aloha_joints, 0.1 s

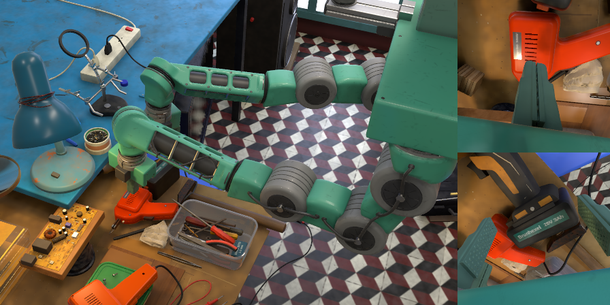R joints -22 41 38 19 147 113 20, 618 36 94, 7 10 -99, -56 -82 -12, 104. L joints -4 18 62 20 146 116 42, 617 172 82, 10 -8 -99, -96 24 -12, 0. Torso joints 81. Base. Camera 74 1093 1204, 22 -70 -68, -94 -34 4
[-0.076, 0.315, 1.087, 0.356, 2.540, 2.022, 0.731, 0.00, -0.390, 0.713, 0.672, 0.329, 2.563, 1.971, 0.349, 1.00, 0.081, 0.000, 0.000, 0.000]

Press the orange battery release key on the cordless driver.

[-0.076, 0.316, 1.085, 0.356, 2.541, 2.020, 0.731, 0.00, -0.390, 0.715, 0.669, 0.328, 2.564, 1.969, 0.351, 1.00, 0.081, 0.000, 0.000, 0.000]
